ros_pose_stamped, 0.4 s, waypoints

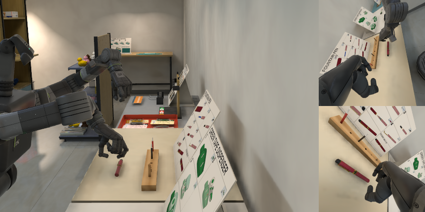R 450 -4 57, -3 -28 -96, 99 -12 0, 18, tips 17 24 106, 17 70 108, 6 44 74, -10 40 66, -21 39 59. L 444 298 214, 0 0 -100, -53 85 0, 13, tips 17 -27 107, 18 -67 108, 6 -44 74, -10 -41 66, -22 -39 59. Base. Camera 672 -1421 582, -3 98 -22, 100 3 -1
right_pose: {position: {x: 0.4497, y: -0.0039, z: 0.0574}, orientation: {x: 0.741, y: 0.655, z: -0.107, w: 0.097}}
right_gripper: {position: 0.0185}
right_thumb: {thumb_x: 0.0169, thumb_y: 0.0236, thumb_z: 0.1063}
right_index: {index_x: 0.0170, index_y: 0.0704, index_z: 0.1080}
right_middle: {middle_x: 0.0065, middle_y: 0.0439, middle_z: 0.0738}
right_ring: {ring_x: -0.0098, ring_y: 0.0401, ring_z: 0.0656}
right_little: {little_x: -0.0213, little_y: 0.0391, little_z: 0.0593}
left_pose: {position: {x: 0.4439, y: 0.2975, z: 0.2144}, orientation: {x: 0.276, y: -0.961, z: 0.001, w: 0.000}}
left_gripper: {position: 0.0134}
left_thumb: {thumb_x: 0.0175, thumb_y: -0.0267, thumb_z: 0.1067}
left_index: {index_x: 0.0176, index_y: -0.0667, index_z: 0.1077}
left_middle: {middle_x: 0.0062, middle_y: -0.0435, middle_z: 0.0740}
left_ring: {ring_x: -0.0097, ring_y: -0.0405, ring_z: 0.0659}
left_little: {little_x: -0.0216, little_y: -0.0395, little_z: 0.0593}
base: {forward: 0.0000, left: 0.0000, turn_left: 0.000}

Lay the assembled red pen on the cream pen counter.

right_pose: {position: {x: 0.4294, y: -0.0189, z: 0.0861}, orientation: {x: 0.741, y: 0.655, z: -0.110, w: 0.096}}
right_gripper: {position: 0.0184}
right_thumb: {thumb_x: 0.0169, thumb_y: 0.0230, thumb_z: 0.1070}
right_index: {index_x: 0.0172, index_y: 0.0700, index_z: 0.1080}
right_middle: {middle_x: 0.0065, middle_y: 0.0437, middle_z: 0.0731}
right_ring: {ring_x: -0.0098, ring_y: 0.0399, ring_z: 0.0647}
right_little: {little_x: -0.0211, little_y: 0.0394, little_z: 0.0595}
left_pose: {position: {x: 0.4438, y: 0.2972, z: 0.2142}, orientation: {x: 0.276, y: -0.961, z: 0.001, w: 0.000}}
left_gripper: {position: 0.0135}
left_index: {index_x: 0.0170, index_y: -0.0672, index_z: 0.1075}
left_middle: {middle_x: 0.0062, middle_y: -0.0435, middle_z: 0.0741}
left_ring: {ring_x: -0.0097, ring_y: -0.0405, ring_z: 0.0660}
left_little: {little_x: -0.0218, little_y: -0.0395, little_z: 0.0594}
base: {forward: 0.0000, left: 0.0001, turn_left: 0.000}
